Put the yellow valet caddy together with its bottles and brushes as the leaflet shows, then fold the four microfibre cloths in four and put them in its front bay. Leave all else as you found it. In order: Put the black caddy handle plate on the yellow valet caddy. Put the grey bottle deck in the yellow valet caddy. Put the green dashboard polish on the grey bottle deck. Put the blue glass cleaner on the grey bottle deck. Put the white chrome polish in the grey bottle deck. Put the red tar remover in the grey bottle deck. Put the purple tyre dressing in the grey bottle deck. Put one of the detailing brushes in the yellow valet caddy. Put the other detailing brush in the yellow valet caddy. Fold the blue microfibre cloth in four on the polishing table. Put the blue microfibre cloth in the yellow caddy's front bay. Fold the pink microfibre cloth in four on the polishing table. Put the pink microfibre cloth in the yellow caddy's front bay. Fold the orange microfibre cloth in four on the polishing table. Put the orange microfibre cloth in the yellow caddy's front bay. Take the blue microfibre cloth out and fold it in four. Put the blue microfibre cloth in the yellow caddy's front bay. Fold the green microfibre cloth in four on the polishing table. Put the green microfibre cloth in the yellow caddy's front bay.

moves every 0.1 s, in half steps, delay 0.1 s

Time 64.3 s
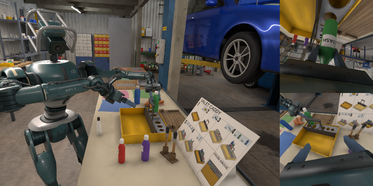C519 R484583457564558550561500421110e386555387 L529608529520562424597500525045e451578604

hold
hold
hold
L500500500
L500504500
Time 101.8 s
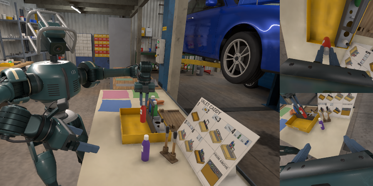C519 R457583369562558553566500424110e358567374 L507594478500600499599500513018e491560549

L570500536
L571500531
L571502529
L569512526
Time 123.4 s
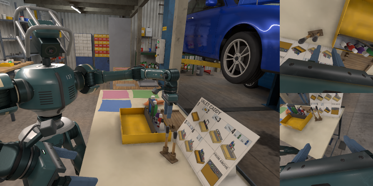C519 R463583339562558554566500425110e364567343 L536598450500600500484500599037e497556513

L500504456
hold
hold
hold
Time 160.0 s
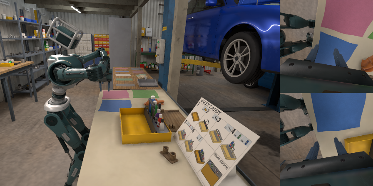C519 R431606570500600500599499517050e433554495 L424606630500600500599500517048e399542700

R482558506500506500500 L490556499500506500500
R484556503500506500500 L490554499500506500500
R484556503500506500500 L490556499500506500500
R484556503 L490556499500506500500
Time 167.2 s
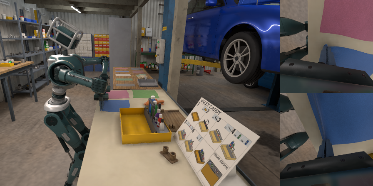C519 R423645573500600500600500507002e437575501 L419644629499600500600501507003e406563698

R516464500 L518464502
R520466502 L522466502
R524468502 L526468504
R526468504 L528470503
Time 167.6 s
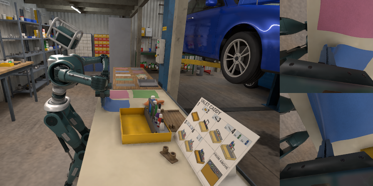C519 R426637573500600500600500507002e436570500 L423637629499600501600501507003e405559698

R530472503 L532472503
R534474503500500500500 L534474503
R536478503 L536478503
R538480502 L539480504
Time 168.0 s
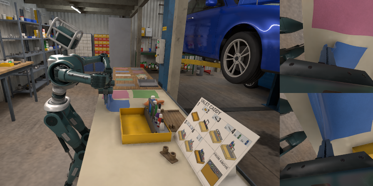C519 R433631573500600500600500507002e436567499 L429631630499600501600501507003e405556697

R540482502 L543484504e507488489
R540486502 L545486504
R543490504500500500500 L545490504
R545494504e503492506 L545494504
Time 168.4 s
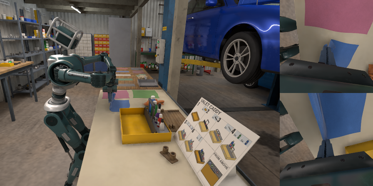C519 R441628574499600500600501507002e437565499 L438628631499600501600501507003e407554695

R545498504e505494508 L545500506
R543500504e503498508 L545502506
R543504504e505502512 L547506504
R542510502e505506512 L543510504
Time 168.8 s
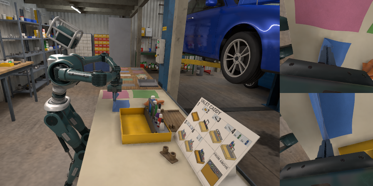C519 R450628575499600500600501507002e437564501 L448627631499600501600501507003e409554693

R542510502e505504512 L543510504
R540516502e505504512 L541514504
R536518503 L539520504
R534522503 L536522503
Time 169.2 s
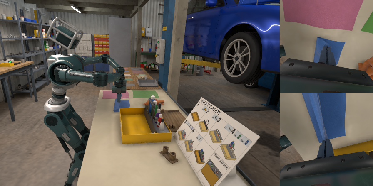C519 R459630575499600500600501507002e439565504 L457630632499600501600501507003e412557689

R530524501 L532526503
R528528501 L528526503
R524528502 L524530504
R522530502 L522532504
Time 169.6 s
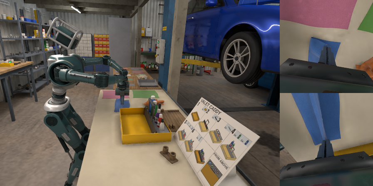C519 R465635576499600500600501507002e440568506 L463635633499600501600501507003e414560686

R518534500 L518534502
R514536499 L514534501
R508536499 L510536501
R506534499 L506534501498500500500
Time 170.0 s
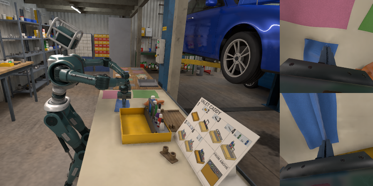C519 R469642576499600500600501507002e440571508 L467642633499600501600501507003e416564683

R504522500 L502522502
hold
R500500500
hold
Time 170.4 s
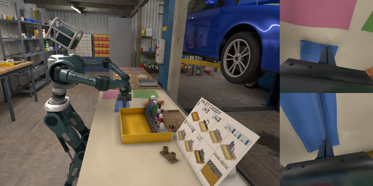C519 R469646576499600500600501507002e440574509 L467646633499600500600501507003e417567682

hold
R500498500500500498538 L502498500502500498537
R500496500 L502496500
R502494500 L502494500
R502492500 L502494500500500498500
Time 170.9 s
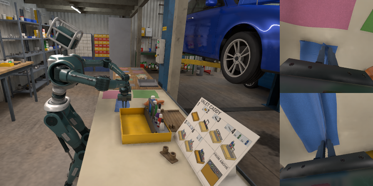C519 R469646576500600500600500507013e440574509 L467646633500600501600500507016e417567682

R504490500 L502492500
R504490502 L504490500
R506488501 L506486501
R506484501 L508484501
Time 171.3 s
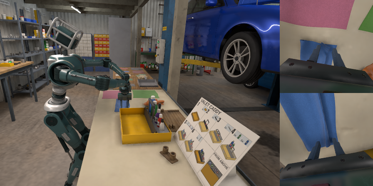C519 R470644576500600500600500507040e440573509 L468644633501600501600499507040e416566682

R508476501 L508476501
R508468501 L508468499
R506456501e500474496 L506456499
R500446500e499468494 L500446500
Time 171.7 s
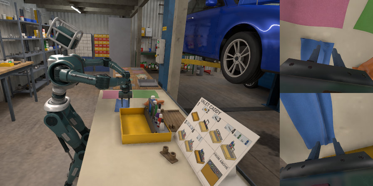C519 R472639576500600500600500507040e440571509 L470639633501600500600499507040e416564682

R494436501e499468492 L494436501
R490432499e495468490 L490434499
R490432499 L490432497e492458505
R488442499 L490442497e492464505
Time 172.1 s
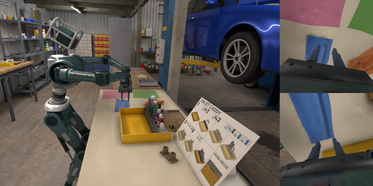C519 R471627576500600500600500507040e440564508 L469627633501600500600499507040e415558684

R492464499 L494464499
L496490500500500502500
hold
hold
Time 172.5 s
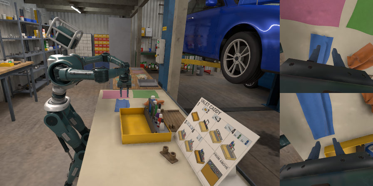C519 R469619576500600500600500507040e440560507 L467619633501600501600499507040e414553685

L500500500
hold
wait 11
R494512505502502500460 L493512493500500500460
R489526507 L489526487
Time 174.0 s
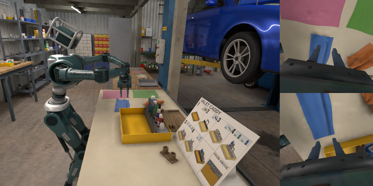C519 R469619576500600500600500507040e440560507 L467619633500600501600500507040e414553684

R487534509 L484534483
R487534509 L487532485
R485532509 L485532485
R485532507 L485532485
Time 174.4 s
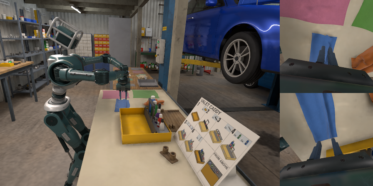C519 R466625578500600500600500507029e440563508 L464625630500600501600500507006e415555684

R487534507 L484532483
R487534509 L486532483
R485532509 L486532483498500500500
R485532509 L487532485
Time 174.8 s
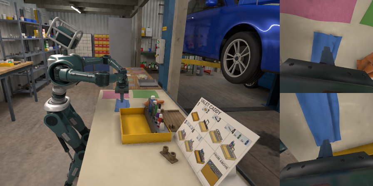C519 R463632580500600501600500506000e440566508 L461632626500600501600500507000e416558683

R487532509 L485532485
R489534507 L487534485
R494532505 L493534491
R502534504 L502534496
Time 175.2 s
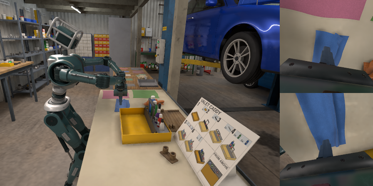C519 R461639582500600501600500507000e441570510 L458639623500600500600500507000e417562682

R508536503 L508536499
R510534501 L510534501
R506520499 L506522499
R502506500
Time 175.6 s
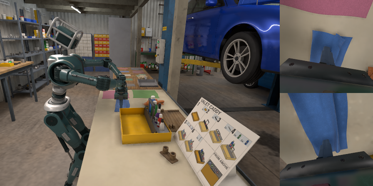C519 R462646582500600501600500506000e441574511 L460646623500600500600500507000e418566680

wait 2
R500500500 L500500502
hold
L500500502
L500500502
